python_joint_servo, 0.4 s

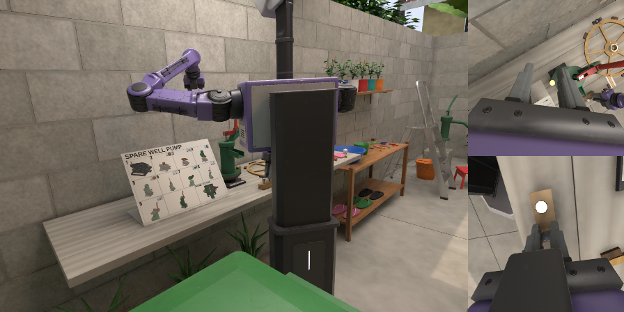R joints 100 21 49 115 -75 -46 -24, 334 -17 858, -14 22 -97, 85 52 0, 17. L joints 122 80 93 121 -48 -111 -109, 461 311 1259, 50 -7 -86, -14 -99 0, 40. Torso joints 823. Base. Camera -929 364 1282, 96 -16 -23, -17 -98 -5
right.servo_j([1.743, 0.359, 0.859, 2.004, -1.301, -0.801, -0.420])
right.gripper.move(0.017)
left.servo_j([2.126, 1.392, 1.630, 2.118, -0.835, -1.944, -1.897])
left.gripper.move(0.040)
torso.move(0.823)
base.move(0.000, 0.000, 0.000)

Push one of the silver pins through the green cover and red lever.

right.servo_j([1.767, 0.368, 0.868, 2.022, -1.276, -0.814, -0.420])
right.gripper.move(0.000)
